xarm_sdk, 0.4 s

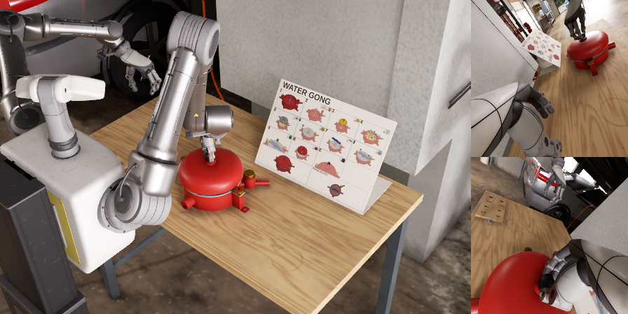R 507 -17 151, 0 1 -100, 58 81 0, 21, tips 16 32 134, 26 69 135, 7 70 135, -11 47 60. L 608 401 177, 0 0 -100, -49 87 0, 49, tips 13 -18 134, 25 -84 135, 7 -83 135, -11 -43 71. Base. Camera -487 -1057 1273, 57 54 -62, 66 -75 -3
right.set_servo_cartesian([507.3, -16.7, 150.9, 179.7, -0.3, 144.4])
right.set_gripper_position(176)
right.move_thumb(15.5, 31.9, 133.8)
right.move_index(26.1, 69.2, 135.1)
right.move_middle(7.3, 69.9, 135.0)
right.move_ring(-10.8, 46.8, 60.2)
left.set_servo_cartesian([608.2, 401.1, 177.5, 180.0, 0.0, -150.8])
left.set_gripper_position(403)
left.move_thumb(13.2, -18.0, 134.1)
left.move_index(25.5, -83.5, 135.1)
left.move_middle(6.9, -83.2, 135.1)
left.move_ring(-10.8, -43.4, 71.1)
base.move(0.0, 0.0, 0.0)

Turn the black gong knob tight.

right.set_servo_cartesian([507.3, -15.9, 152.4, 180.0, 0.0, 147.7])
right.set_gripper_position(168)
right.move_thumb(15.5, 30.7, 133.8)
right.move_index(25.2, 69.2, 135.1)
right.move_middle(7.5, 69.9, 134.9)
left.set_servo_cartesian([607.9, 401.9, 177.3, 180.1, 0.0, -150.8])
left.move_thumb(13.5, -17.8, 134.2)
left.move_index(25.6, -83.6, 134.9)
left.move_middle(6.9, -83.5, 135.3)
left.move_ring(-10.8, -43.4, 71.2)
